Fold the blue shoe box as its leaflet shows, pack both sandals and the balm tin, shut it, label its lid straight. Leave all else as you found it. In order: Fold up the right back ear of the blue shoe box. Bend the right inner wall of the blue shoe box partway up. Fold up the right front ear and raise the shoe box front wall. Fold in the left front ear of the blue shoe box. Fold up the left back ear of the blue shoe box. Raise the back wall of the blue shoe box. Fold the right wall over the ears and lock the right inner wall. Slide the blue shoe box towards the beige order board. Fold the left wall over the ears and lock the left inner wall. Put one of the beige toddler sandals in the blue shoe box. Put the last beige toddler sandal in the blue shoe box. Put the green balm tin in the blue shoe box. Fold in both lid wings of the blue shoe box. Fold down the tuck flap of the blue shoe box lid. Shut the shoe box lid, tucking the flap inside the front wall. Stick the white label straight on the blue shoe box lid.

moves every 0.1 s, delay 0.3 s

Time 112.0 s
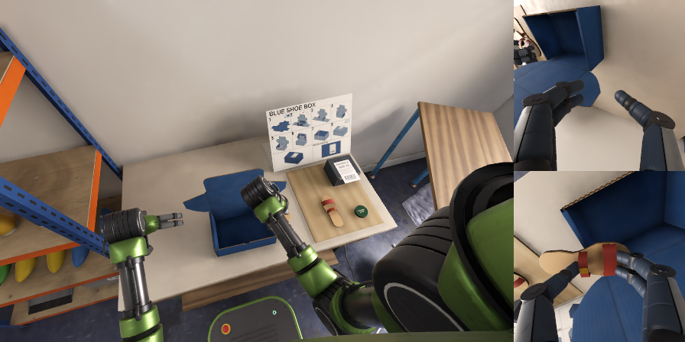C556 R507704341487597519401487501046t500466645i512530646m488529646e549656260 L429687323540580544411546497044t500531645i512470646m488470646e447656220 E484556

R473543503
R494558500500498500500
R503560500
R505551499
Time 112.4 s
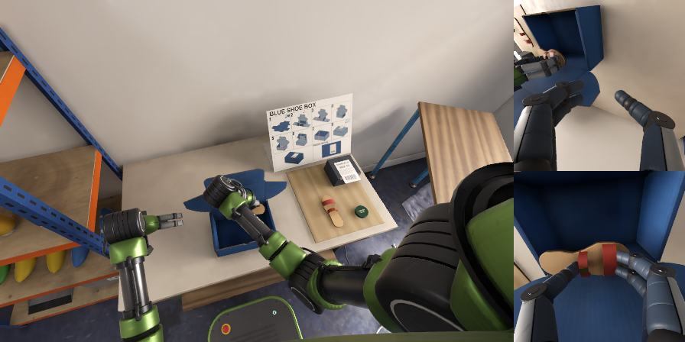C556 R484708343492599512403495476046t500466645i512530646m488529646e536654272 L429687323540580544411546497044t500531645i512470646m488470646e448656219 E484556

R506540500
R506529500
R505521500
R504512500
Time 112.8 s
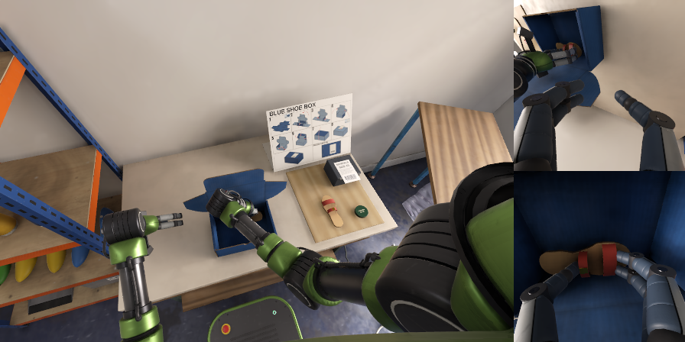C556 R484728344491599512403495475046t500466645i512530646m488529646e533653274 L429687323540580544411546497044t500531645i512470646m488470646e447656219 E484556

hold
hold
hold
Rt500510498i500491498m500491498
